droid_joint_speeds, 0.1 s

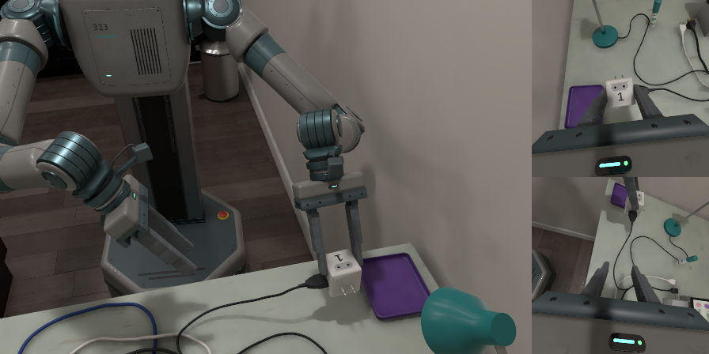R joints 73 4 -53 71 -106 83 -43, 725 138 181, 11 57 -81, 97 11 21, 52. L joints 45 43 -22 103 -142 96 32, 731 424 128, 58 10 -81, 16 -99 -1, 60. Torso joints 649. Camera 1252 215 811, -75 9 -65, 12 99 0

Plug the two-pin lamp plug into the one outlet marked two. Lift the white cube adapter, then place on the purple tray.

[0.00, 0.00, 0.00, 0.00, 0.00, 0.00, 0.00, 0.59, -0.28, 0.01, 0.65, -0.41, 0.07, -0.03, -0.62, 0.61, 0.001]
